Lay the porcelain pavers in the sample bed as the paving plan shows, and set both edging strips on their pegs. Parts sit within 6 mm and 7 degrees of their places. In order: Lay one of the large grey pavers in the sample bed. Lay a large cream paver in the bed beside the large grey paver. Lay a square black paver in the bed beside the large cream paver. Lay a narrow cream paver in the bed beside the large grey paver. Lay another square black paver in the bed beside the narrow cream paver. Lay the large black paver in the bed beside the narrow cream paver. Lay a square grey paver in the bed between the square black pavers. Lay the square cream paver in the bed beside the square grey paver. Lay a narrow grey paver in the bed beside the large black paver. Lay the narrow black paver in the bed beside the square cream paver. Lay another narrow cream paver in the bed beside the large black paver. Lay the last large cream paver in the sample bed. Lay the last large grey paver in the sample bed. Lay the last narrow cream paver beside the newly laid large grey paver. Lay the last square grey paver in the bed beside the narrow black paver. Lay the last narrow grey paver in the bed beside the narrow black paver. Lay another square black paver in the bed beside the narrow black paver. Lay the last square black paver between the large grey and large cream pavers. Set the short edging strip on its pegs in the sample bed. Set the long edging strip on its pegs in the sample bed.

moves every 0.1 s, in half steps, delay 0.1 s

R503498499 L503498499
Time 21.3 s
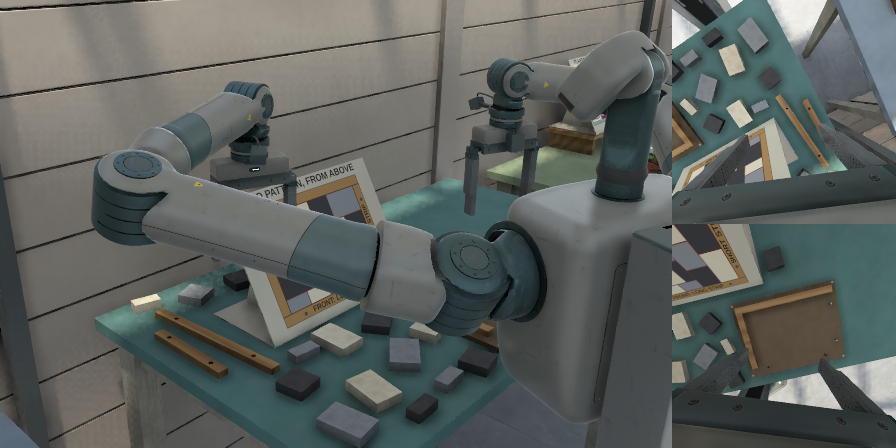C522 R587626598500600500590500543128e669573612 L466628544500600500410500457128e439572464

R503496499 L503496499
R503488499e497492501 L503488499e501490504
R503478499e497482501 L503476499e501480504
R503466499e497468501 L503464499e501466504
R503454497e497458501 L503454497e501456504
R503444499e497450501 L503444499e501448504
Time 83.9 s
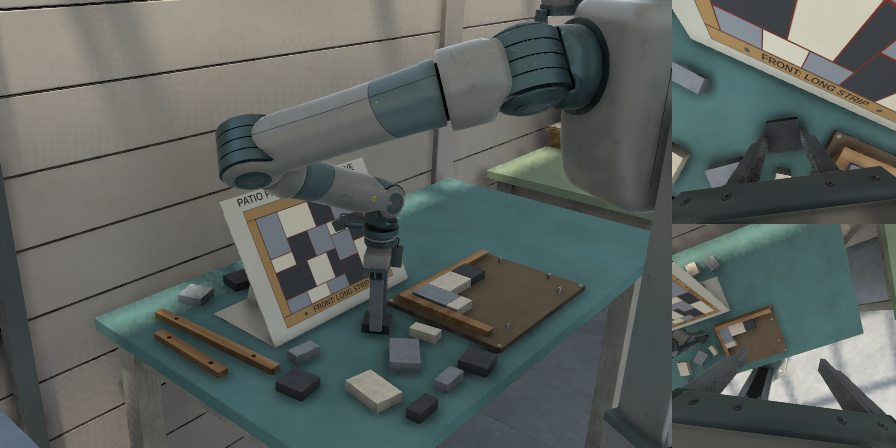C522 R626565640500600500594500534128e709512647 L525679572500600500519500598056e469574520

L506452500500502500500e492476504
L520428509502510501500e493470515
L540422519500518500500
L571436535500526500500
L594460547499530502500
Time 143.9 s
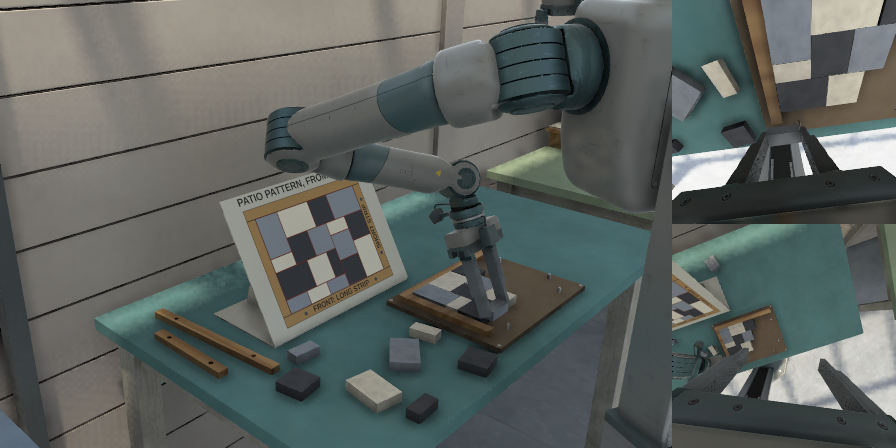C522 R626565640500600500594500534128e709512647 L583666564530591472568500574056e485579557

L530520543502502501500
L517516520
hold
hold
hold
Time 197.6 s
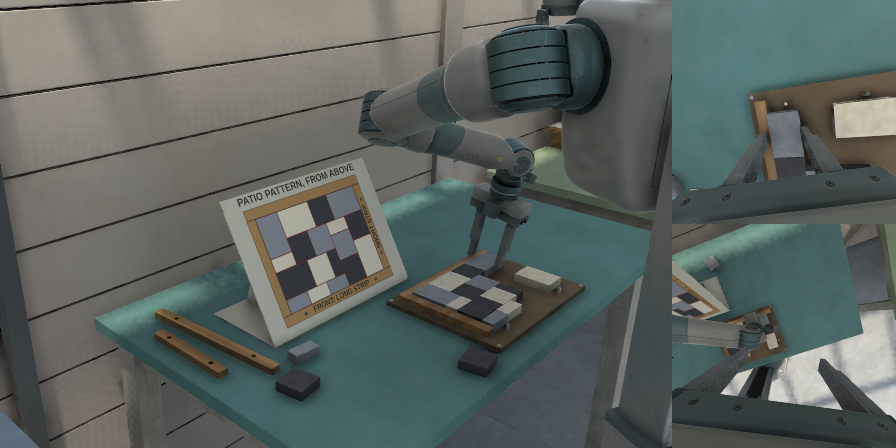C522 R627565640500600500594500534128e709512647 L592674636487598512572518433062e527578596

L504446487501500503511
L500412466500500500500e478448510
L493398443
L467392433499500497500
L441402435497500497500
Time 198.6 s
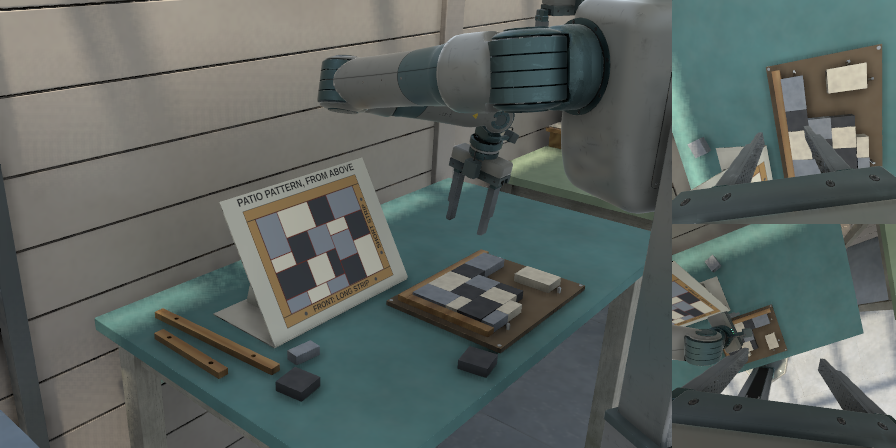C522 R626565640500600500594500534128e709512647 L574647627488599511572516433073e506560589

L391474585e464466476
L394476590499500497500
L395476593499498497500
L397478595499498497500
L397478595499498497500
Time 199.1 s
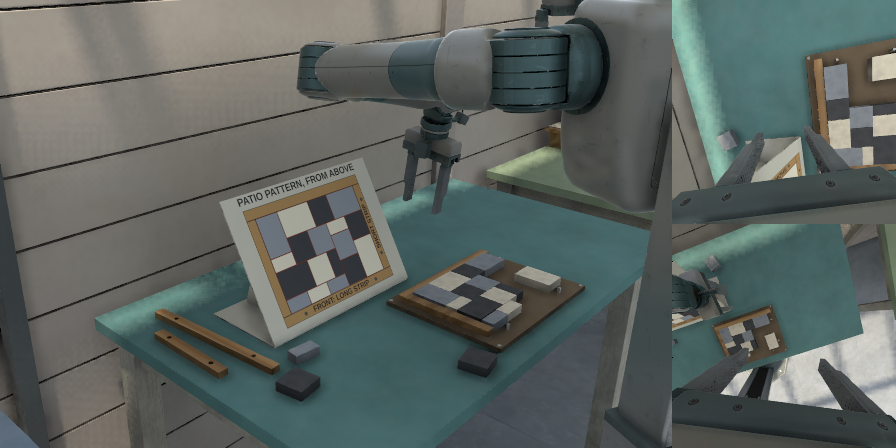C522 R626565640500600500594500534128e709512647 L551642646491599508573512432073e498553583

L399480594499500497500
L399478594499500497500
L399478594499500497500
L398480591
L394486582499500497500
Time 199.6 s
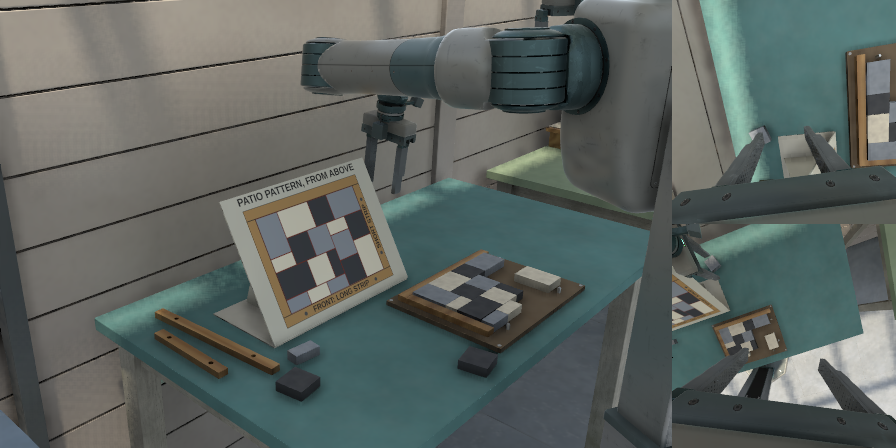C522 R626565640500600500594500534128e709511647 L529637667493600506574509433073e500551586

L392492571
L386504548
L381514525500500500500
L381530492498500499500
L385542459
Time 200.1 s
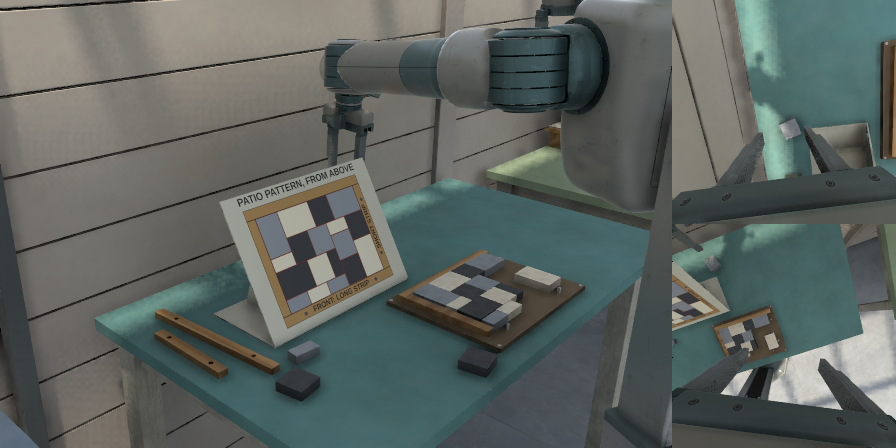C522 R626565640500600500594500534128e709511647 L506637681496600504574506433073e511553594

L396554430498500499500
L409558408
L422560396499500497500
L431562388
L437562386497500497500
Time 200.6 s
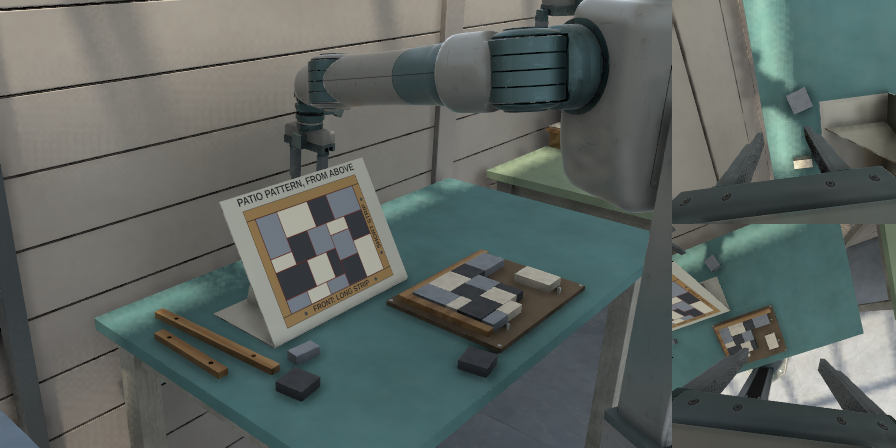C522 R626565640500600500594500534128e709511647 L484648669497600503574504433073e500559584

L439562386497500497500
L444560392497500497500
L448560400497498497500
L458556420
L471550440
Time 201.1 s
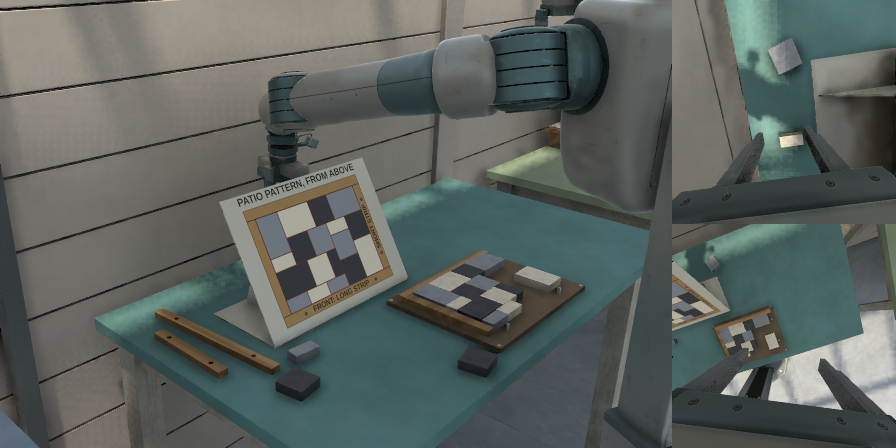C522 R626565640500600500594500534128e709512647 L471661646499600501574501433073e485564565

L484534465
L495518484
hold
hold
hold
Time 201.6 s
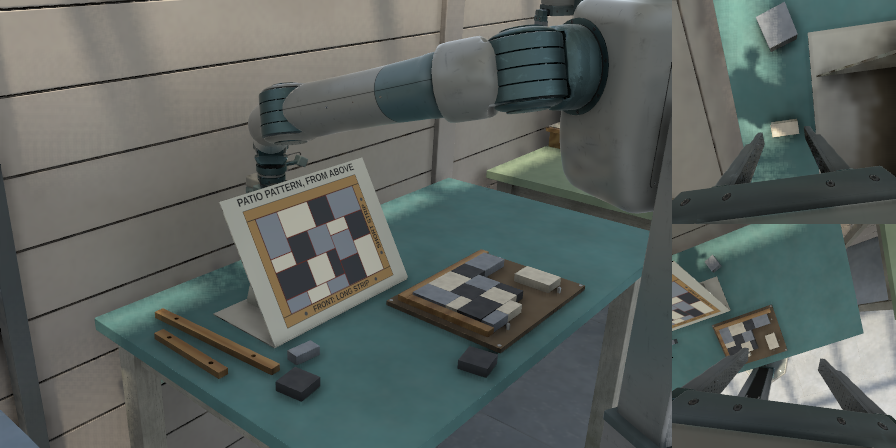C522 R626565640500600500594500534128e709512647 L466669638500600500574501433073e482568560

hold
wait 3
L504496499
L506496500
hold
hold
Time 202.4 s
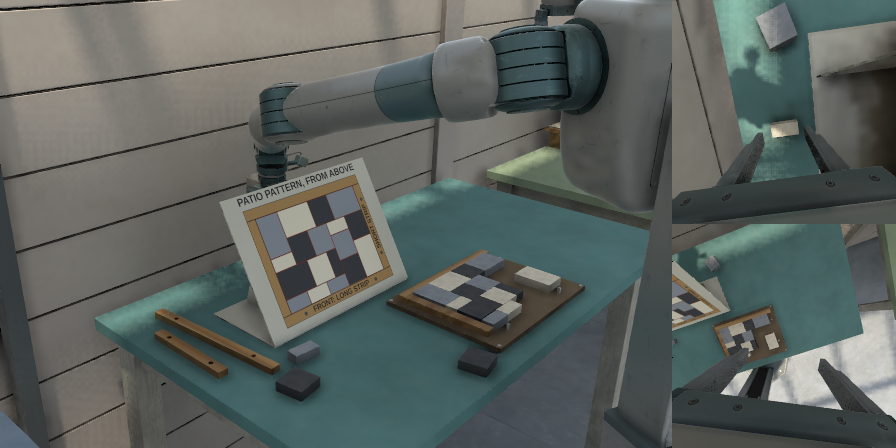C522 R626565640500600500594500534128e709512647 L467669638499600500574501433073e483568561

hold
L503518497
L503536497
L503550497
L503544499
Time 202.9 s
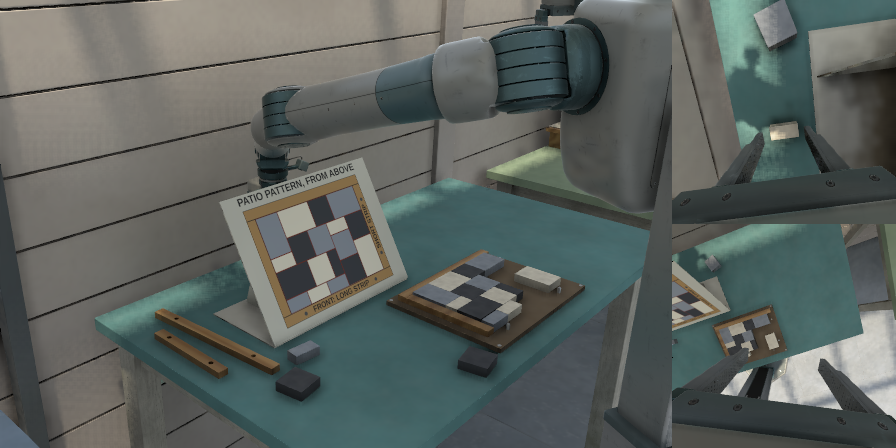C522 R626565640500600500594500534128e709512647 L467673638500600500574500433073e484569561

L503532499500502500500
L503520497
hold
hold
hold
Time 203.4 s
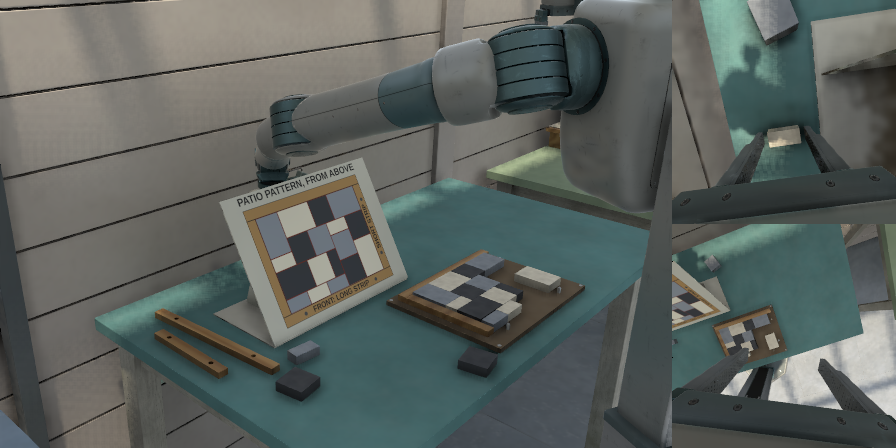C522 R626565640500600500594500534128e709511647 L467679638500600500574500432073e487574563

L503498499500500500460
L503498499500500500460
L503498499500500500460
L503498497500500500490
L503498497500500500490
L503498497500500500490
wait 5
L503472499
L505450504500498500500
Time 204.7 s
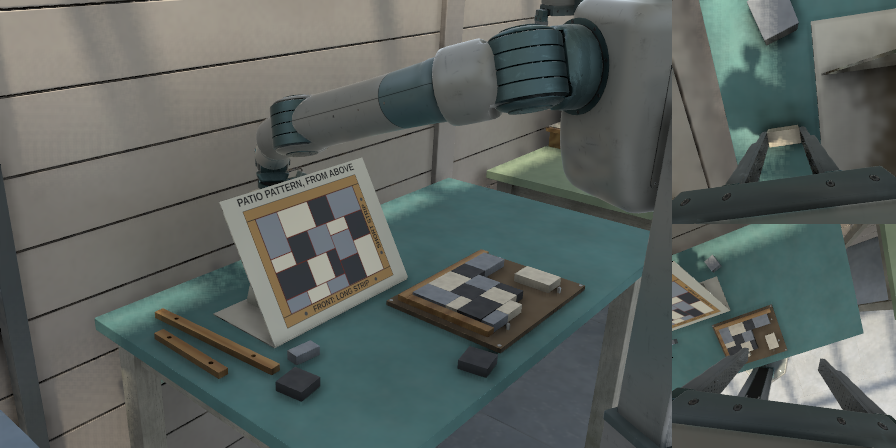C522 R626565640500600500594500534128e709512647 L467679638500600500574500432056e487574563

L510436522502494501500
L520442544500488500500
L540460573500478500500
L560476596500470500500
L583488602500466500500
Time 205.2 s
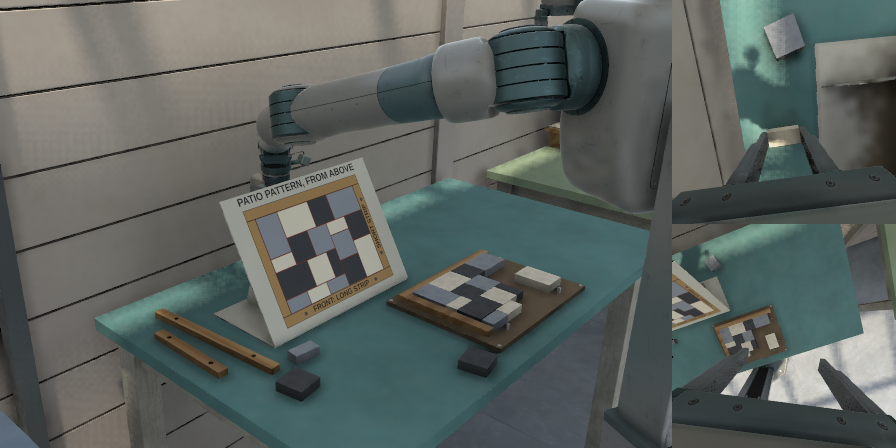C522 R626565639500600500594500534128e709511647 L469669645500600500578500437056e488569567

L597492598499464502500
L607492586501464503500
L614492576501464503500
L620494565502464501500
L625494556502464501500
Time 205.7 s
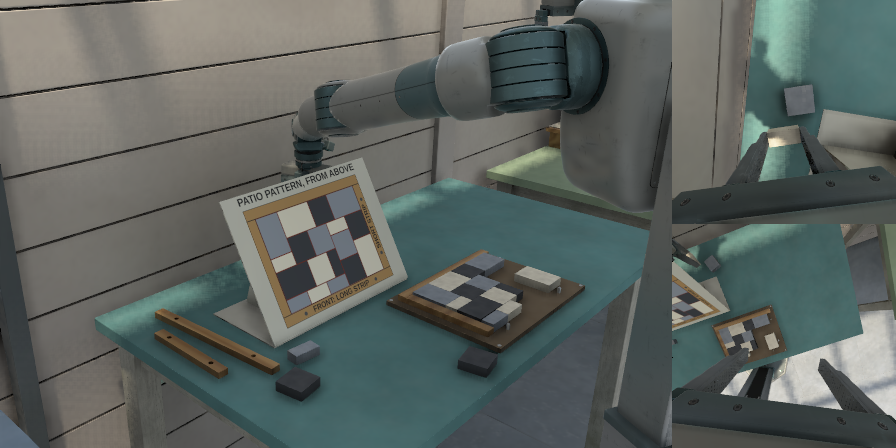C522 R626565640500600500594500534128e709511647 L489668665500600500591500459056e507571586

L630496547500464500500
L633496536500464500500
L637496524500464500500
L637494510502464501500
L640492496501462498500e519492512
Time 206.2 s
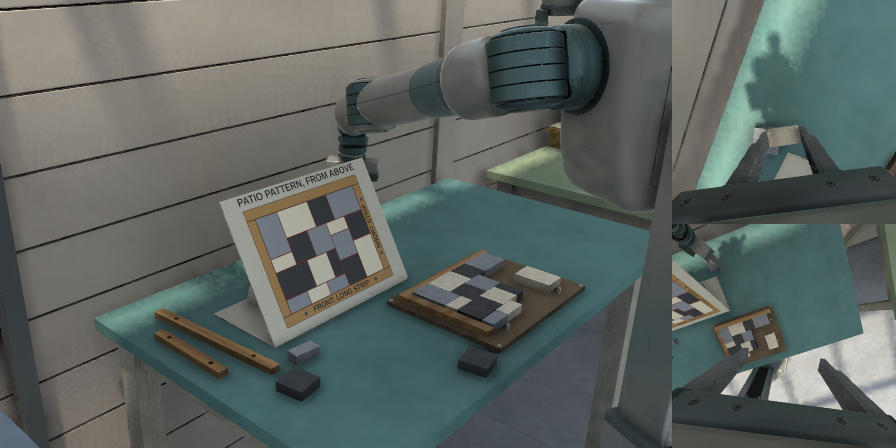C522 R626565640500600500594500534128e709511647 L516668676499600500599501485056e521571595

L636492482501462498500
L636492469501462498500
L632494460501464498500
L631494451501464498500
L627494444499462497500
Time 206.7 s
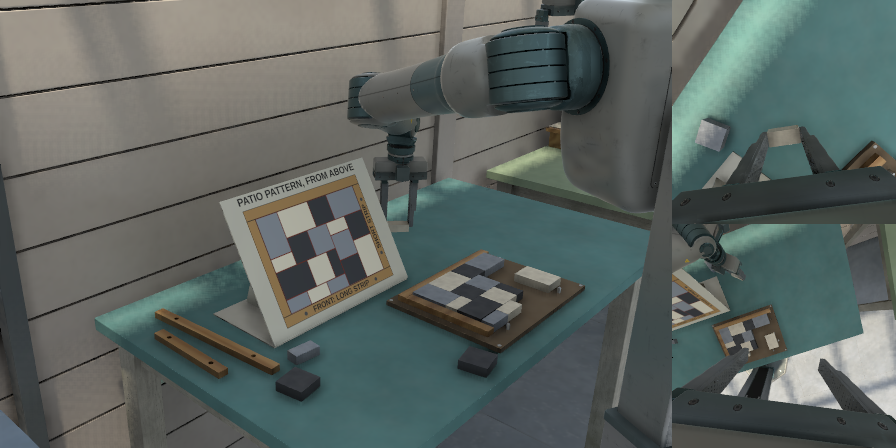C522 R626565640500600500594500534128e709512647 L545667673499600501599501512056e521569596

L625492435499462497500
L621492429498462499500
L618492424498464499500
L615492421498464499500
L611494415501464498500
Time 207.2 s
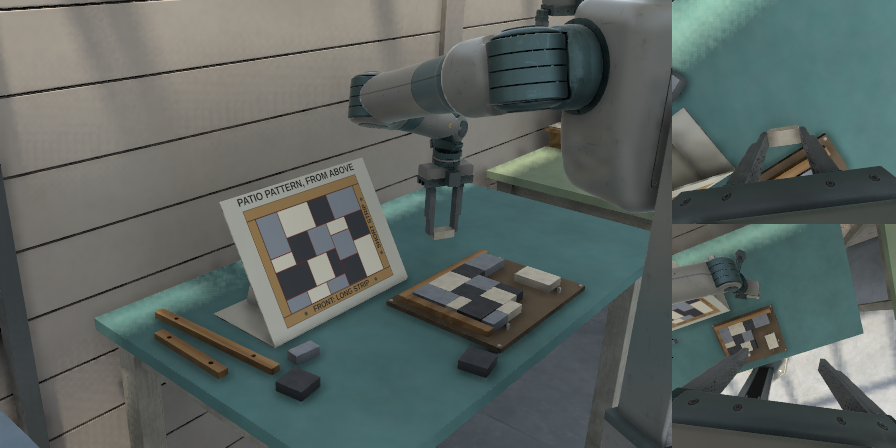C522 R626565640500600500594500534128e709512647 L572666660500600500592500538056e522569596

L605494407501462498500
L591494397501462498500
L577492388498462499500
L549496383498466499500
L527500387498470499500
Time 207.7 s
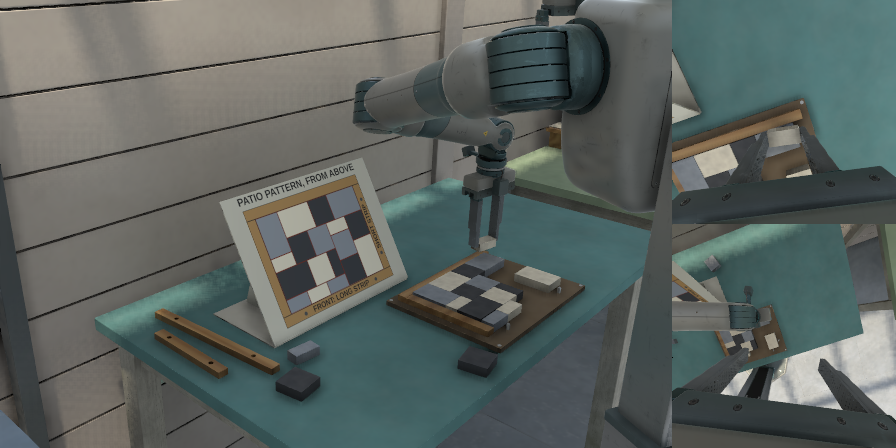C522 R626565640500600500594500534128e709512647 L593665641500600501579499562056e524572596

L507512412498478499500
L500520439498486499500
L498520468
hold
hold
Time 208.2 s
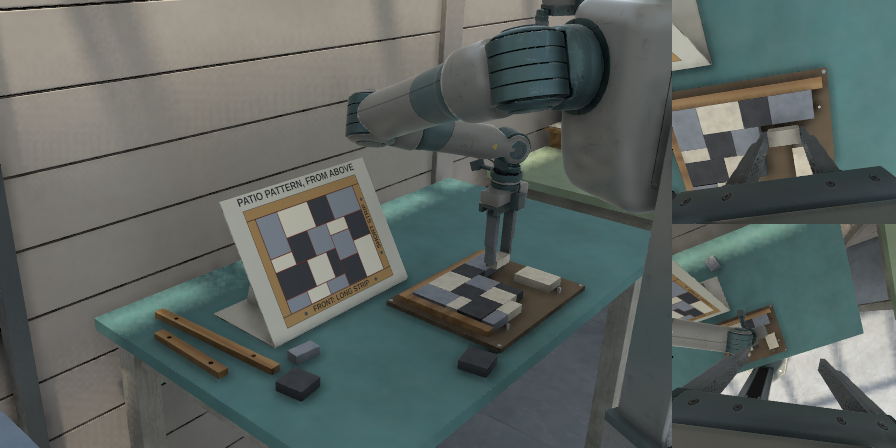C522 R626565640500600500594500534128e709512647 L596668624500600500568500573056e521578592

hold
hold
hold
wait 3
L497500497
hold
